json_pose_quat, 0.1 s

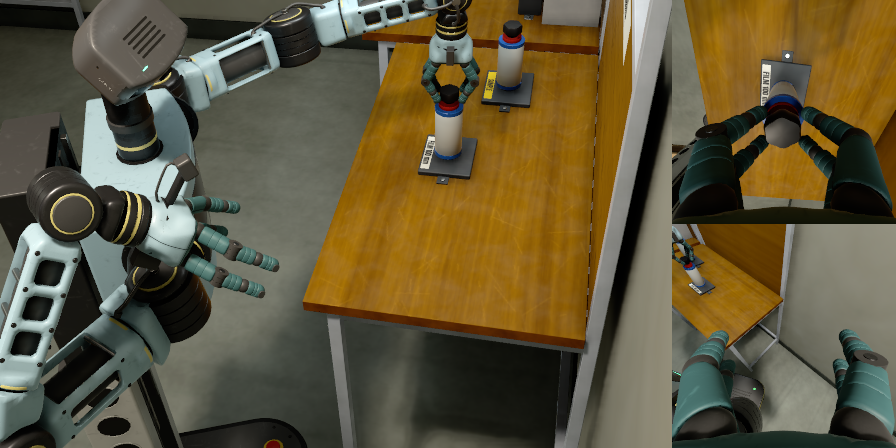R 182 -282 447, 77 15 -62, 27 -96 11, 112, tips 19 -66 131, 19 66 131, -19 66 131, -19 -66 131. L 620 349 171, 0 0 -100, 95 -31 0, 34, tips 18 25 131, 19 -25 131, -19 -25 131, -19 25 131. Base. Camera 220 -1033 1156, 8 73 -68, 98 -17 -7
{"right": {"position": [0.182, -0.282, 0.447], "rotation": [0.011, -0.887, -0.145, -0.438], "gripper": 0.112, "thumb": [0.019, -0.066, 0.131], "index": [0.019, 0.066, 0.131], "middle": [-0.019, 0.066, 0.131], "ring": [-0.019, -0.066, 0.131]}, "left": {"position": [0.620, 0.349, 0.171], "rotation": [0.000, 0.808, 0.589, -0.001], "gripper": 0.034, "thumb": [0.018, 0.025, 0.131], "index": [0.019, -0.025, 0.131], "middle": [-0.019, -0.025, 0.131], "ring": [-0.019, 0.025, 0.131]}, "base": [0.000, 0.000, 0.000]}

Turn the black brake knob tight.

{"right": {"position": [0.182, -0.283, 0.447], "rotation": [0.011, -0.887, -0.145, -0.439]}, "left": {"position": [0.620, 0.349, 0.172], "rotation": [0.000, 0.576, 0.818, -0.001], "index": [0.019, -0.026, 0.131]}}
